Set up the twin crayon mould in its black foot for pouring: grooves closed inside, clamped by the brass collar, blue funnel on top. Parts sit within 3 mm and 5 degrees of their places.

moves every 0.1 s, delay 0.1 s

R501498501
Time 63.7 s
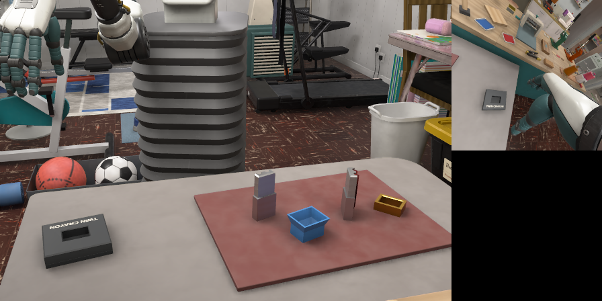C524 R425550432500600500494500400096t515488623i521606624m504606625r487607622l472604602e443550515

Rm500498500
Ri498500500m500481499r500489501l500498501
Ri496500500m500456485r500458494l502476507
Ri495500500m502446462r502437467l506446496
Rm502461457r503451448l507440468
Ri498500500m502484471r502479458l505464455
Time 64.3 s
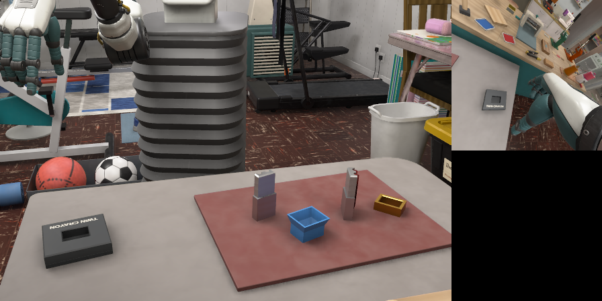C524 R425550432500600500494500400075t515488623i517605624m505552598r489548601l476560605e443550515

Rl501490466
Rm500499494l500501485
Rm500500495r500500498
Rr500500498l500501497 B500503504
Rr500500498 B499510514
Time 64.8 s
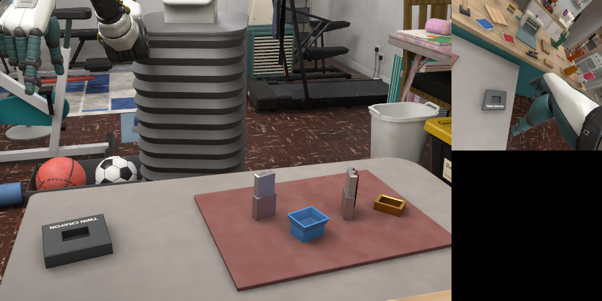C524 R426550432500600500494500400072t515488623i515606624m506544575r490539569l478539561e443550515

Rr500500498 B497520528
B495530541
Rr500501499l501500500 B493538553
Rr500501499 B492544561
B491549568
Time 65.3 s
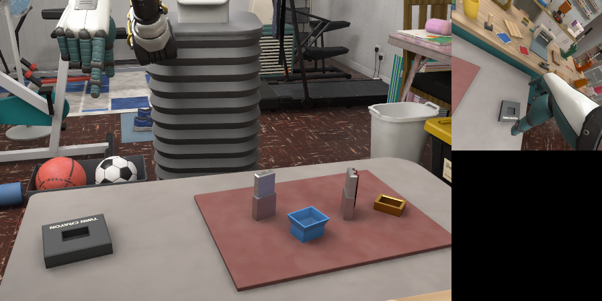C524 R462550428500600500509500400072t515488623i515606624m506544574r490540567l479539560e472550513

B490551571
B490552574
B490550571
B491547566
B492542559
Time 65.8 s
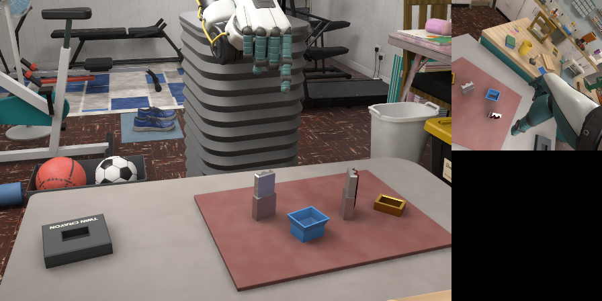C524 R531550436500600500535500406072t515488623i515606624m506544574r490540567l479539560e516550520

B493536551
B495527539
B497518526
B499508511
hold
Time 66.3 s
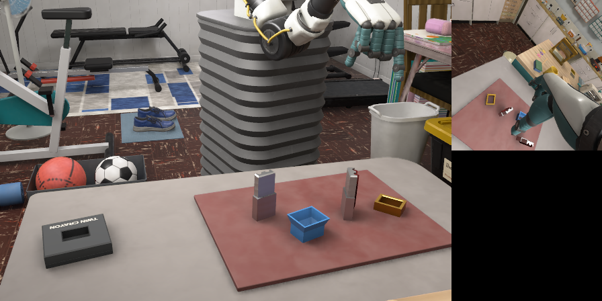C524 R567550449500600500549500413072t515488623i515606624m506544574r490540567l479539560e536550527

hold
hold
hold
hold
hold
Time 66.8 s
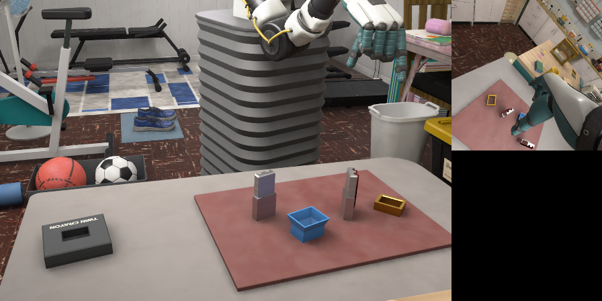C524 R566550448500600500549500413072t515488623i515606624m506544574r490540567l479539560e536550527

hold
hold
hold
hold
R501499501t500509502i500491502
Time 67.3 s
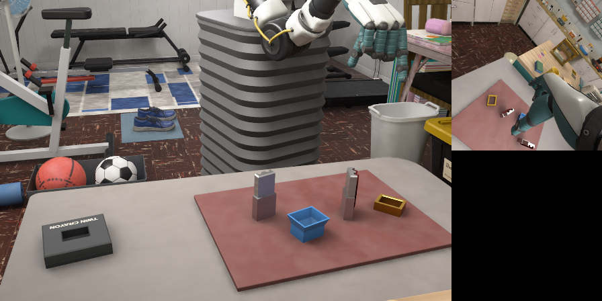C524 R566550448500600500549500413072t515488623i515606624m506544574r490540567l479539560e536550527

R502500500500501500500t500512502i500489502
R503504497500503500500t500513501i500486501
R504509493500506500500t500510500i500489500
R506518488500510500500t500509499i500490499
R506526485499514500500t500503500i500497500
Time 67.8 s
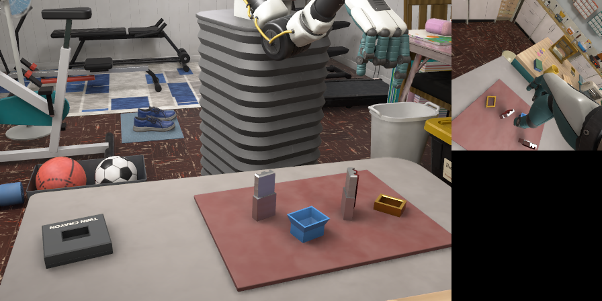C524 R568555444500600501541501409044t515506625i515586625m506544574r490540567l479539560e536550527

R503534484499518500500t500504500i500497500
R498540486499521500500t500502500i500497500
R491543491500523500500t500510499i500488499m500500498r500500498l500500499
R485543496499522500500t500501500i500497500m501500500r500500499l500499500
R481539501499519501500t500499500i500504500m500500501
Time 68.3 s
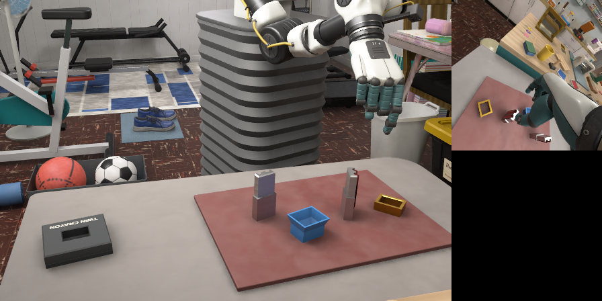C524 R565575438500600500506500400032t515513624i515577625m506544573r490540565l479539559e534554531

R481533505499516501500t500497500m500500501r500500501l500500501
R486524505500511500500
R492518505500506500500
R496510502
R499505502
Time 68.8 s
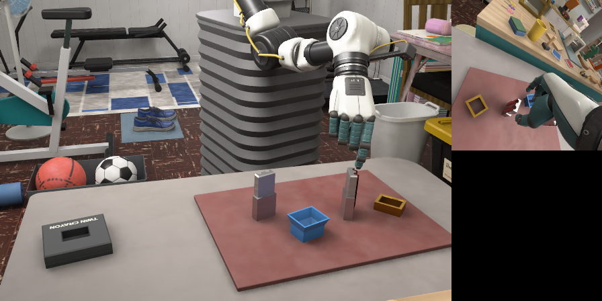C524 R559588439500600500489500401038t515510624i515584625m506544574r490540566l479539560e530559535

hold
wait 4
R501497502
R501496502
hold
hold
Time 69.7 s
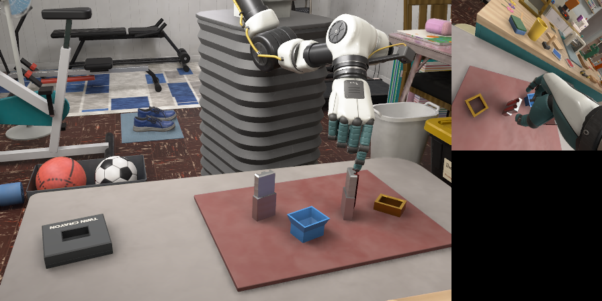C524 R559588439500600500489500401038t515510624i515584625m506544574r490540566l479539560e530559535

hold
R501500501t500503500i500498500
R500504501t500509500i500492500m500500499r500500498l500500499
R500511502t500504500i500496500m500500499r500500499
R500517502t500510499i500491499m500500498r500501498l500500498
R500519501t500498500i500502500m500500501r500500501l501500500
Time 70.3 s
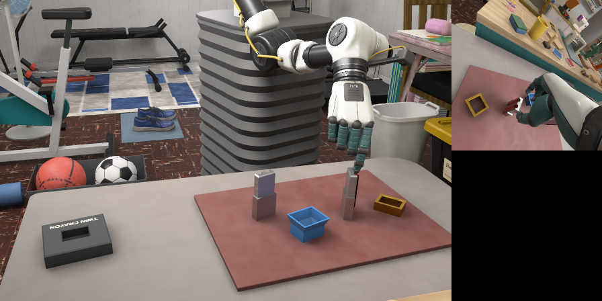C524 R559592440500600500489500401030t515516624i515578625m506544573r490540565l478539559e530560536

R500518501t500503500i500496500
R500512501t500503500i500496500
R500506501t500504500i500496500
Rt500504500i500496500
Rt500504500
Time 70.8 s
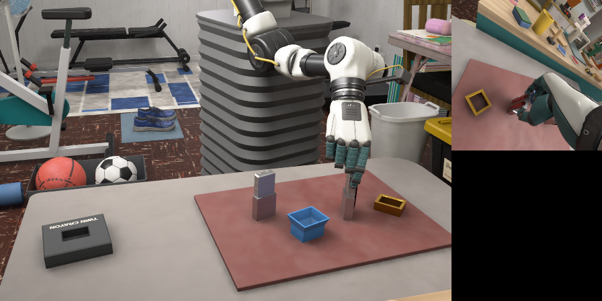C524 R559599440500600500489500401022t515521624i515573625m506544574r490540566l479539559e529561537

Rt500499500i500499500
Rt500505499i500495499m500500499r500500499
Rt500512498i501489498m500500497r500500497l500500498
Rt501517496i502484496
Rm500500497r500500497l501500497
Rt501517496i502483496m500500497r500500497
R501496501m500500497r500500497l501501498
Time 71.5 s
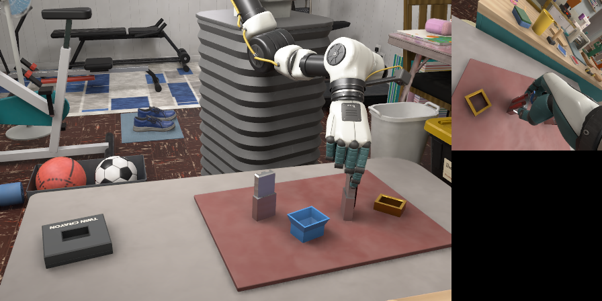C524 R559599440500600500489500401019t515523624i516571625m506544570r490540562l479539556e528561537

R500489501500501500500m500500497r500500497l500500498
R498479500m500500497r500500497l500500498
R489471496500503500500
R477467490500506500500t502517496m500500497r500501498l500501498
R464470485500509500500
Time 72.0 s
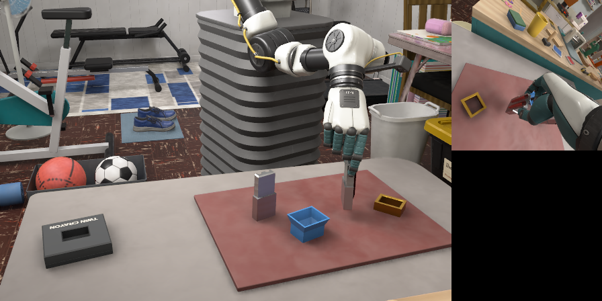C524 R556591438500600500486500401019t515523624i515571625m506544566r490540559l479539553e529560535

R454478482500512500500
R448486481500513500500m500501498r499501499l500501499
R446491481500513500500
R444494482500514500500
R444495484500514501500r500501499l500501499
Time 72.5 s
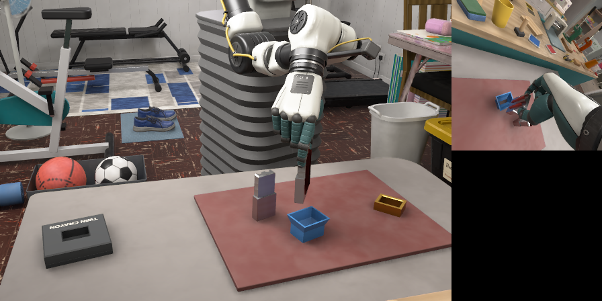C524 R528583427501600500463501407019t515523624i515571625m506545563r490541557l478541552e513559523

R443495486499514501500
R443496488499515500500
R443496490500515500500
R443495491500514500500
R442495493500514501500
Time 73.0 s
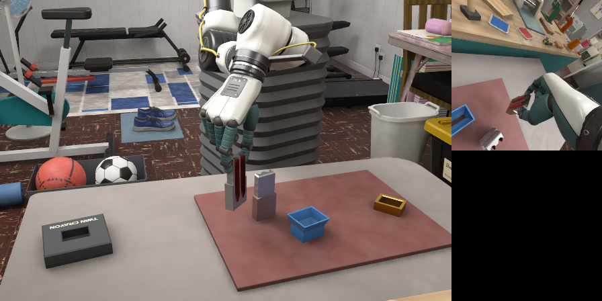C524 R498582420501600500440500420019t515523624i515571625m506545563r490542556l478542551e494556516

R443496495500514501500
R442496496500514500500
R442495498500514500500
R441495500500514500500
R442495502500514501500
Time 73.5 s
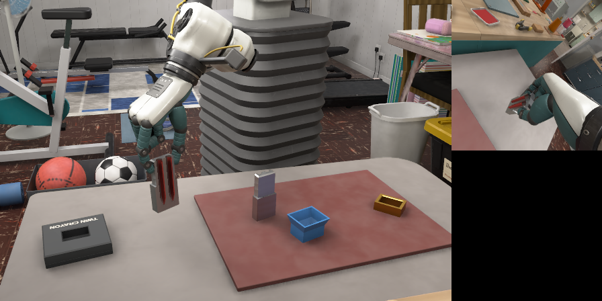C524 R467581418501600500422501437019t515523624i515571625m506545563r490542556l478542551e477550512

R442497503500514501500
R443499505500514500500
R445504506499513500500
R450512507499512501500
R463519507500509501500
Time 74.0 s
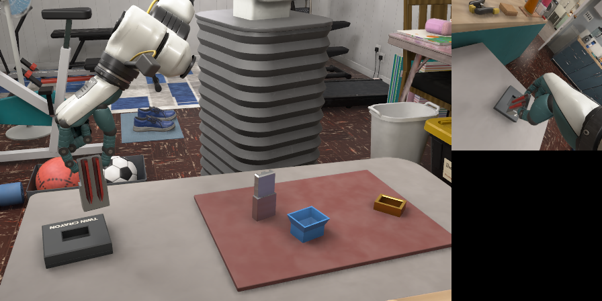C524 R438584419500600500409500458019t515523624i515571625m506545563r490542556l478542551e464544512

R479522505500505500500
R493518503500502500500
R499511502
R500503501
hold
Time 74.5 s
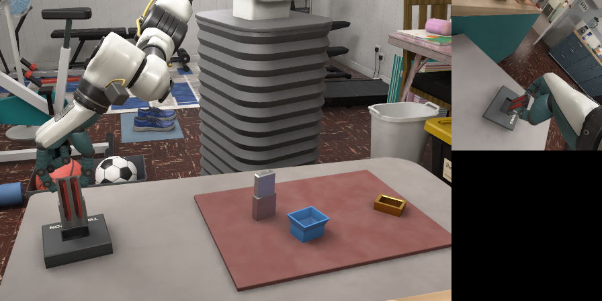C524 R432592420501600500407501462019t515523624i515571625m506545563r490542556l478542551e464544511

hold
hold
hold
R501499501
R501501500
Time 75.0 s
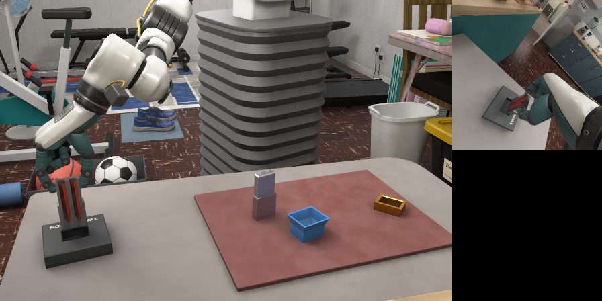C524 R432593420500600500407500462019t515523624i515571625m506545563r490542556l478542551e465544511

R501502500499500501500
R501503500
R500504502
R500505502
R500506503
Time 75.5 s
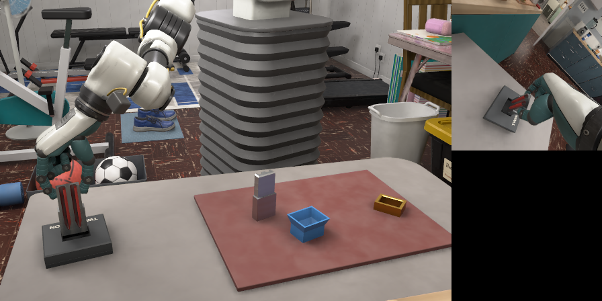C524 R432596420499600500407499462019t515523624i515570625m506545563r490542556l478542551e466545511

R500507503
R500506503
R500504502
R500502502
hold
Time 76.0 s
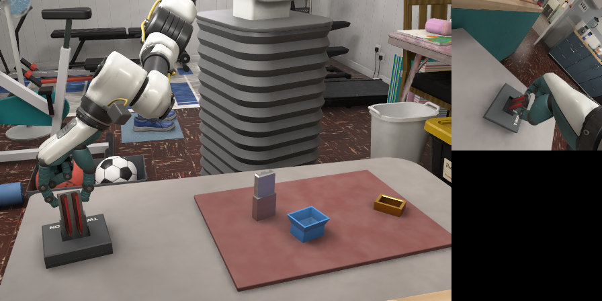C524 R432599420500600500407499462020t515523624i515570625m506545563r490542556l478542551e467545511

hold
Rt501513497i501488497r500501500
R500498502t500504499i500496499
Rt500499500i500501500r500499500
Rt500497500i500503500r500499500
Rt500495500i500505500
Rt500490500i500510500m500499505r500500503l500498504
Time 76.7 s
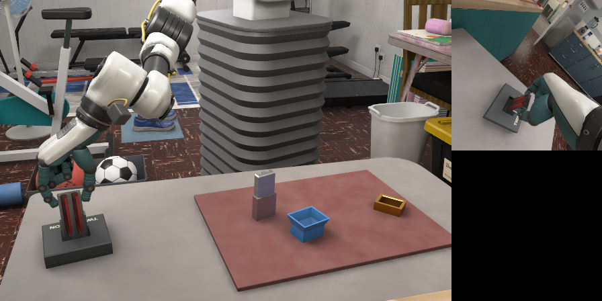C524 R432600420500600500407499462024t515520624i515573625m506545563r490542556l478542551e467545511

R501497501t500492500i500508500m500498507r500499503l500499503
Rt500498500i500502500m500498507r500499507l501498505
R501496501t500497500i500503500m500500506l500500503
R501495502t500498500m500501504l500500503
R501489502m500501503r500500502l500500502
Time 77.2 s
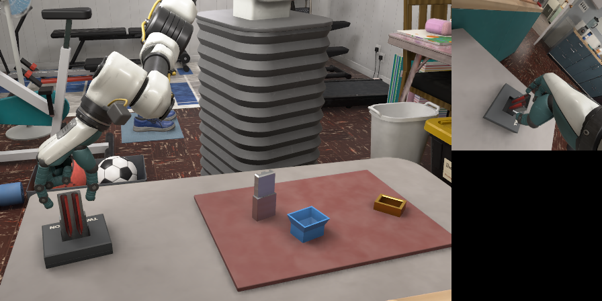C524 R432599420499600500407499462034t515513624i515581625m506543571r490540563l478540556e467545511

R500483502r500500502
R506477503500499500500r500500502l501500501
R516475505l501500501
R530478508500498500500
R542484511l500499501
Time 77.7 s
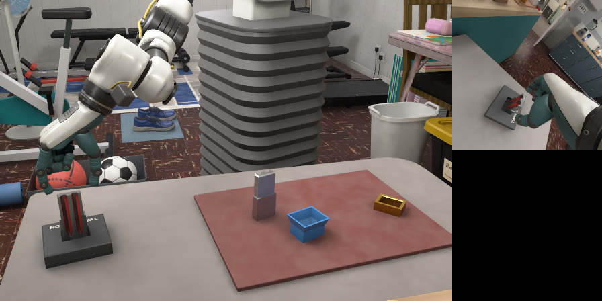C524 R436590421499600499408499461038t515510624i515583625m506544574r490540566l479540558e464546513

R551491513501498500500
R554494512501497500500
R555496512500497499500
R555496512500497499500
R554496513500497500500
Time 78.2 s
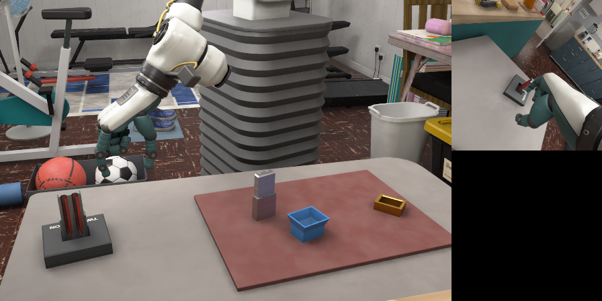C524 R463587427500600499410500457038t515510624i515583625m506544574r490540566l478539559e476555517

R555496513500497500500
R556497513500497500500
R554496512
R555496512501498499500
R555496512501497499500
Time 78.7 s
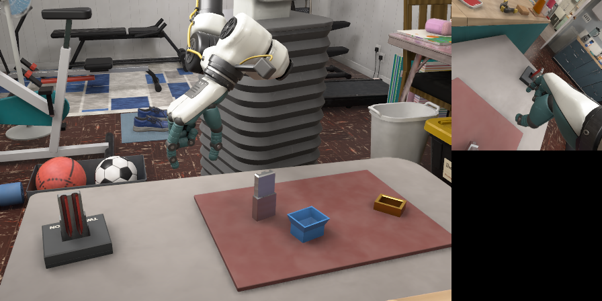C524 R488586432499600499412499453038t515510624i515583625m506544574r490540566l478539559e492559520

R552497512500497500500
R549499512500497500500
R538502509
R527506507
R514507504500499500500
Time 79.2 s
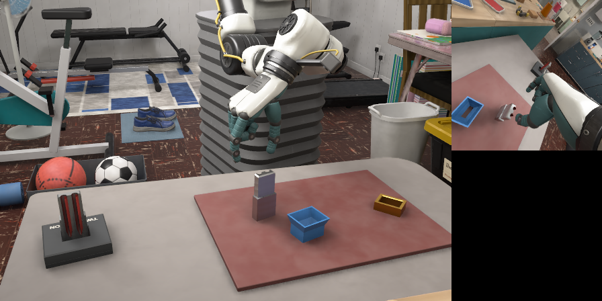C524 R515586438500600500414500449038t515510624i515583625m506544574r490540566l478539559e514560525

R505505502
hold
hold
hold
R501501501t500502500i500497500
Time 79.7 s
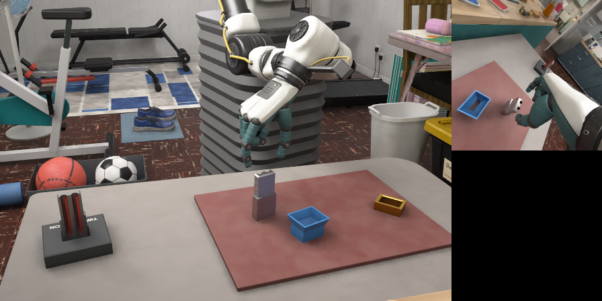C524 R517588438500600500414500449038t515510624i515583625m506544574r490540566l478539559e514560525

R501504501t500504500i500496500
R500511501t501510500i501490500m500500498r500500498l500500499
R500517501t500503500i500497500m499500500r499500500l501500500
R500519501499501499500t500499500i500502500m500500501r500500501
R501517501t499503500i499496500r500500501l500500501
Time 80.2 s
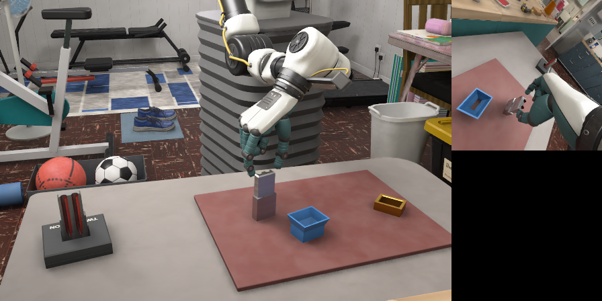C524 R517595438500600500414500449030t515516624i515578625m506544574r490540566l479539559e514561527

R500511501500500500500t500504500i500496500
R500505501i500495500
R500501501t500504500i500495500
Rt500504500
Rt500504500i500495500
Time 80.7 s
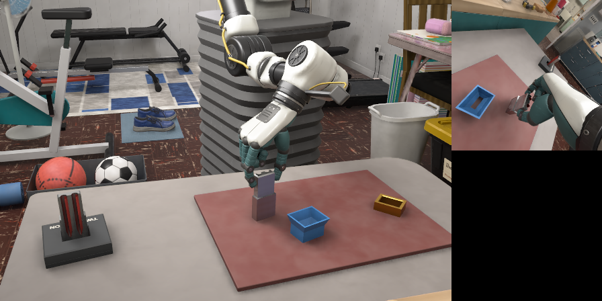C524 R517599438500600500414500449022t515521624i515571625m506544574r490540566l478539560e514561527

Ri501497499
Rt500509498i501490498m500500497r500500498l501500498
Rt501516496i502484496r500500497
Rt501516496i502484496m500500497r500500497l501500497
R501497501t501517496i502483496m500500497r500500497
R501495501m500500497r500500497l501500497
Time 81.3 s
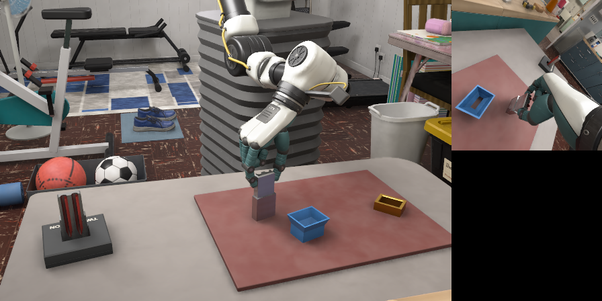C524 R517599438500600500414500449019t515522624i515570625m507544571r490540563l479539557e514561527

R498490500m500500497r500500497
R493484499m500500497r500500497l500500498
R482482495499501500500m500500497r500501497l500500498
R467483490499502500500
R455488486500503500500m500500497r500501498l500501498
